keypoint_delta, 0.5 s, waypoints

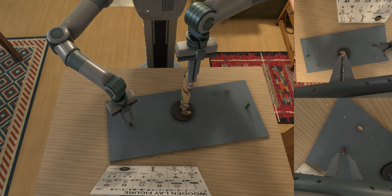R -148 992 428, 8 99 -12, 83 0 55, 26. L 132 708 468, 2 99 -14, -99 0 -13, 5. Base. Camera 1089, -5 88 48, 100 6 0

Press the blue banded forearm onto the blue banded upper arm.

R503500500 L502501500504500500495500499 B500500500
